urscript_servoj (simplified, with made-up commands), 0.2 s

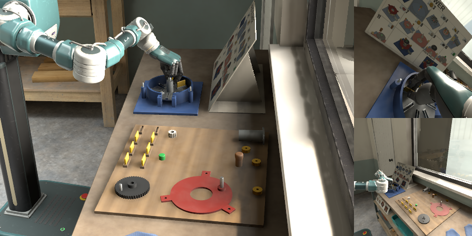R joints 79 17 -89 103 39 -84 83, 541 98 47, 5 1 -100, 99 10 5, 1, tips 15 38 125, 24 54 126, 7 55 126, -10 43 56, -22 41 51. Torso joints 603. Base. Camera 1097 -1705 906, -25 84 -47, 96 27 -3
servoj([1.3766, 0.2966, -1.5557, 1.8050, 0.6840, -1.4689, 1.4447])
rq_move(252)
set_thumb([0.015, 0.038, 0.125])
set_index([0.024, 0.054, 0.126])
set_middle([0.007, 0.055, 0.126])
set_ring([-0.010, 0.043, 0.056])
set_little([-0.022, 0.041, 0.051])
set_torso([0.603])
set_base([0.000, 0.000, 0.0000])

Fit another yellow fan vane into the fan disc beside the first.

servoj([1.3757, 0.2968, -1.5568, 1.8048, 0.6829, -1.4681, 1.4449])
rq_move(245)
set_thumb([0.015, 0.036, 0.125])
set_index([0.024, 0.056, 0.126])
set_middle([0.007, 0.057, 0.126])
set_ring([-0.011, 0.042, 0.056])
set_little([-0.021, 0.041, 0.052])
set_base([0.000, 0.000, -0.0001])
